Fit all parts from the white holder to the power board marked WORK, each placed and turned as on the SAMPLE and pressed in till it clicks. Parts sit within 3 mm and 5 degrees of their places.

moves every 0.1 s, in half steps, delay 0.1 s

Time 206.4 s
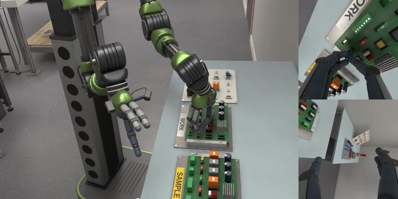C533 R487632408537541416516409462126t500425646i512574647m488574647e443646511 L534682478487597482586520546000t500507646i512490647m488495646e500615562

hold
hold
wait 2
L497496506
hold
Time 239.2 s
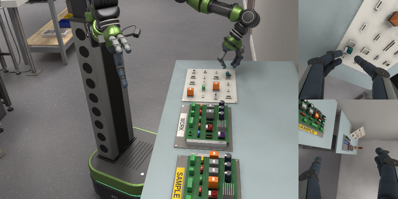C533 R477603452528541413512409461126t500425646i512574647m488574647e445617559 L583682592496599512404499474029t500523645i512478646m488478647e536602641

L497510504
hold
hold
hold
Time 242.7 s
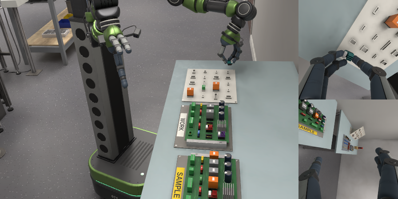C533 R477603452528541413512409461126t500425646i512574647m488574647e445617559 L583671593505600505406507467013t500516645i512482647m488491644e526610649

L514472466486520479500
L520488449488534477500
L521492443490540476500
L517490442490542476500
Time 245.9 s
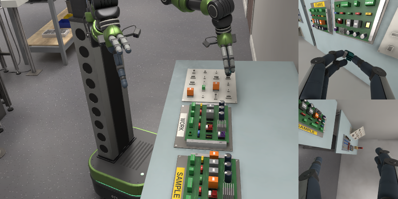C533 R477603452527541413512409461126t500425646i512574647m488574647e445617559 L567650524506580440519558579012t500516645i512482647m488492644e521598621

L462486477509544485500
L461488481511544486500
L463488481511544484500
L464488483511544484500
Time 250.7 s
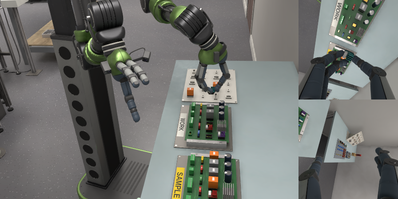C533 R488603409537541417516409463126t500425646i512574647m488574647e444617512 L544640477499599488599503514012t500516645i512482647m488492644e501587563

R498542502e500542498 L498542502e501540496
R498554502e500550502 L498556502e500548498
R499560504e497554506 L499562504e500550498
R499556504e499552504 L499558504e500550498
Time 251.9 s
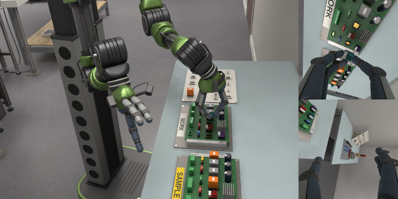C533 R488629409537541417516409462126t500425646i512574647m488574647e443641512 L544666476499599488599503514012t500516645i512482647m488492644e501611563

hold
hold
hold
hold
hold
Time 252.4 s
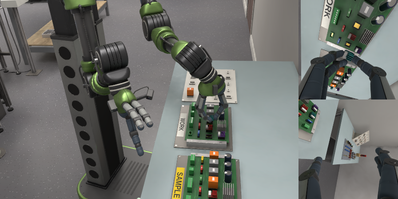C533 R488632409537541417516409463126t500425646i512574647m488574647e444646511 L544669476499599488599503514012t500516645i512482647m488492644e501616563

L500498502
L500500502
L498524502
L498550502
L495562503
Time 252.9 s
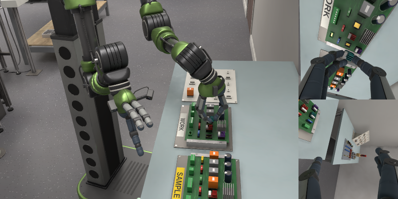C533 R488632409537541417516409462126t500425646i512574647m488574647e444646511 L544672476499599488599503514012t500516645i512482647m488492644e501616563

L497554504
L497538504
L499524504
hold
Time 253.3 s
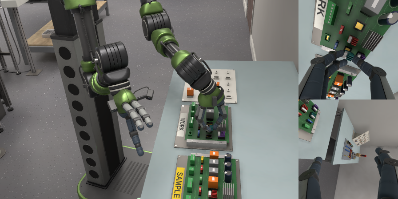C533 R488632409537541417516409462126t500425646i512574647m488574647e444646511 L543680476499599488599503514012t500516645i512482647m488492644e501616563

hold
L498500502
hold
hold
L498502500501500504500t500493498i500513495m500502500
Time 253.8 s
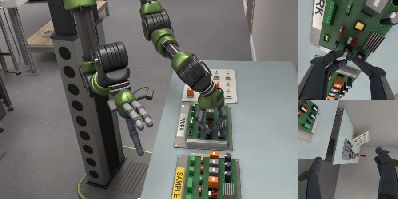C533 R488632409537541417516409463126t500425646i512574647m488574647e444646511 L543681476499599488599503514012t500516645i512482647m488492644e501615563

L496508497503498507500t500488496i500517493m500506498
L496510497503498507500
L498508500t500487495i500518493
L497506504t500489496i500517493
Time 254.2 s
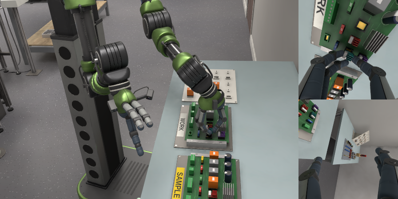C533 R488632409537541417516409462126t500425646i512574647m488574647e444646511 L543683475496599489599506515009t500515645i512483647m488497643e502612560

L499506504t500490497i500516494m500499500
L499508504t500491497i500515494
L499510504
L499514504t500492497i500514495m500499501
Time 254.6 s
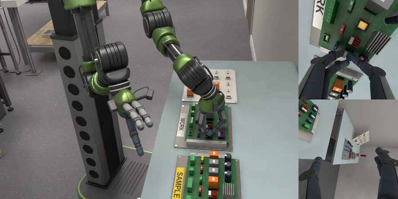C533 R488632409537541417516409463126t500425646i512574647m488574647e444646511 L543684475495599489599506515009t500516645i512483647m488496643e502612560

L497518506
L497526508
L496532509i500515495
L496530511
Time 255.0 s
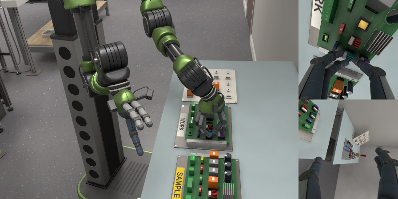C533 R488632409537541417516409463126t500425646i512574647m488574647e444646511 L543685475496599489599506515010t500515645i512482646m488495644e502611559

Lt500488495i500514496m500501499
Lt500486495i500515496m500503499
Lt500485494i500516495m500503498
Lt500484494i500518495m500504498
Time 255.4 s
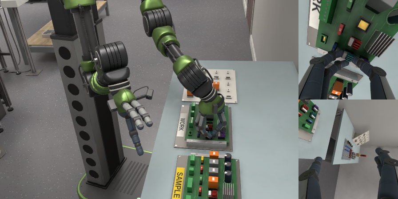C533 R488632409537541417516409463126t500425646i512574647m488574647e444646511 L543686475496599489599506515009t500514644i512481646m488496643e503610559

L495520507
L495506505
L495494503t500485494
R500498500 L495492503
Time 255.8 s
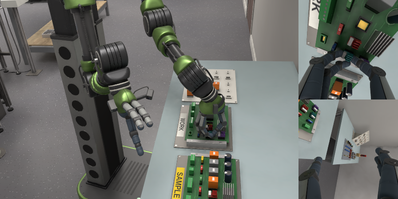C533 R488632409537541417516409463126t500425646i512574647m488574647e444646511 L543686475495599489599506515006t500513644i512481647m488500641e503610559

Lt500486494i500518494m500499500
L495494503t500488495i500517494m500499501
Lt500489495m500498501
Lt500489496i500516495m500498501
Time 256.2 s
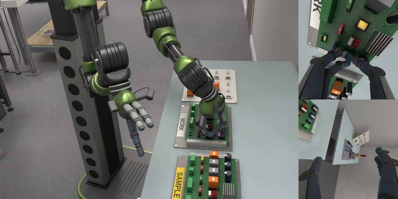C533 R489632409537541417516409463126t500425646i512574647m488574647e444646511 L543686475495599490599506515007t500513644i512480647m488499642e502611559

Lt500490496m500498501
Li500515495
Lt500490496i500514495m500498501
L497500504t500491496
L497504504t500493498i500510497
Lt500498499i500504499m500501500
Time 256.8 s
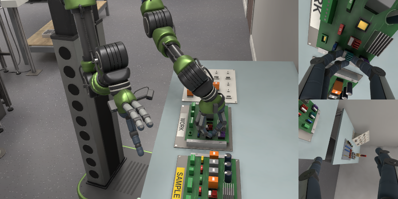C533 R488632409537541417516409463126t500425646i512574647m488574647e444646511 L543686475495599489599506515009t500514644i512481647m488496643e502611560

Lt500501500i500499500m500500499
L495502503t500502500i500498500m500498500
Lt500503500i500496500m500496500
L493494505t500503500i500496500m500495501
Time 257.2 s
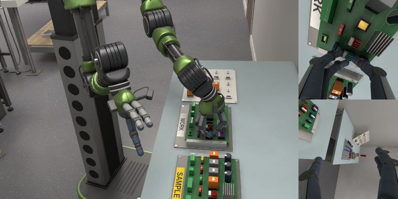C533 R488632409537541417516409462126t500425646i512574647m488574647e444646511 L543686475495599489599506515012t500516644i512479648m488495643e502611559

L495484505t500503500i500496500m500497500
L495470505t500503500i500496500
L497456506i500496500
L497438516500502500500i500501500
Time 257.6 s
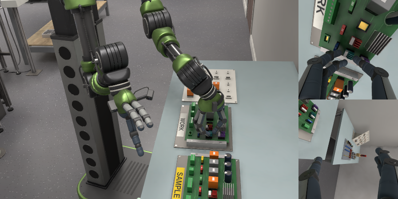C533 R488632409537541417516409462126t500425646i512574647m488574647e444646511 L542683475495599489599506515020t500520644i512475647m488492643e502612560

L496426534502504500500t500504500i500499499m500488502
L493436570504508501500t500504501i500500499m500486503
L487456603504512499500t500504501m500487503
L485484627504514499500i500501500
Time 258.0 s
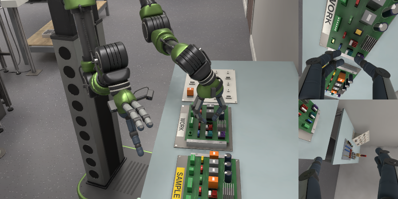C533 R488632409537541417516409462126t500425646i512574647m488574647e444646511 L542672482495599490599506512029t500524645i512475646m488481645e500619566

L483500635504516499500
L485510638506518499500m500498500
L483514635506518499500
L483516635506516499500m500499500
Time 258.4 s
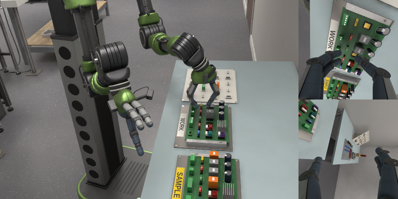C533 R488632409537541417516409463126t500425646i512574647m488574647e444646511 L539672508495600493600505501032t500525645i512476647m488476646e495637590

L483514635506516499500
L483514635506516499500
L485514636506518499500
L483514633506518499500
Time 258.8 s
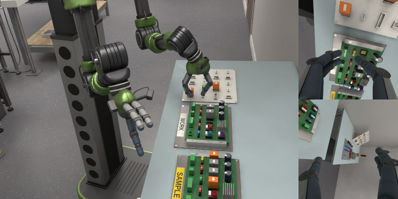C533 R488632409537541417516409462126t500425646i512574647m488574647e444646511 L537674528496600496600504493032t500525645i512476647m488476646e491644604

L484516629506516499500
L485520613506514499500
L489522590504510501500
L492522555502506500500
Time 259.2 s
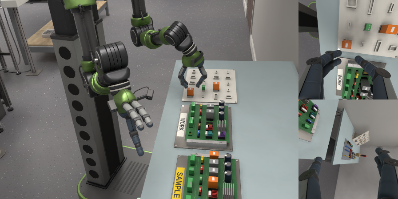C533 R488632409537541417516409463126t500425646i512574647m488574647e444646511 L535677549496600500599504484032t500525645i512476647m488476646e483648623

L497518526
hold
hold
hold
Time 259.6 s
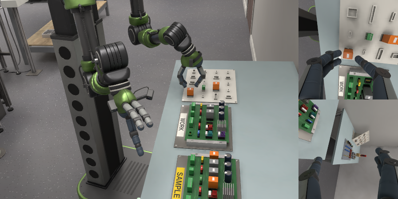C533 R488632409537541417516409462126t500425646i512574647m488574647e444646511 L534680554496600500598504482032t500525645i512476647m488476646e480648630

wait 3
L498500502
hold
hold
L496512499
L496524497
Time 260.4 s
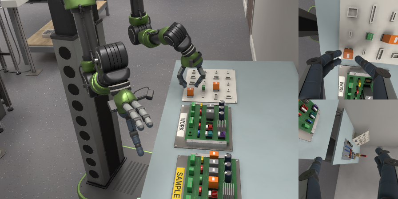C533 R488632409537541417516409462126t500425646i512574647m488574647e444646511 L534680554496600501598504482032t500525645i512476647m488476646e480648630

L496528497
L498524500
L498516502
L498510502
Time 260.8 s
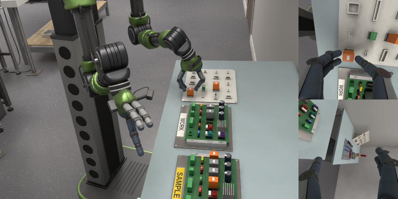C533 R488632409537541417516409462126t500425646i512574647m488574647e444646511 L534685553496600501598504482032t500525645i512476647m488476646e480648630

hold
hold
hold
Lt500495500i500505500m500504500
hold
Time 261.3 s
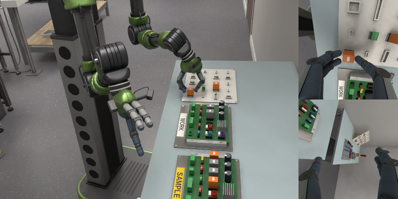C533 R488632409537541417516409463126t500425646i512574647m488574647e444646511 L533686553496600501598504482032t500525645i512476647m488476646e480648631

Lt500495500i500505500m500505500
Lt500501500i500501500m500505500
Lt500498499i500502499m500501499
Lt500494498i500504499m500502499
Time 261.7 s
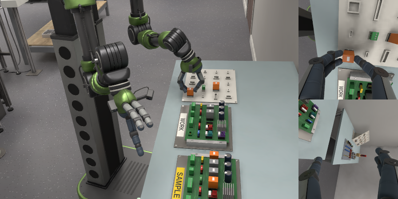C533 R488632409537541417516409463126t500425646i512574647m488574647e444646511 L533686553496600501598504482026t500523646i512479647m488480647e480648631

Lt500490497i500506498m500504498
Li500506498m500506498
L500496502i500507498
L500490502
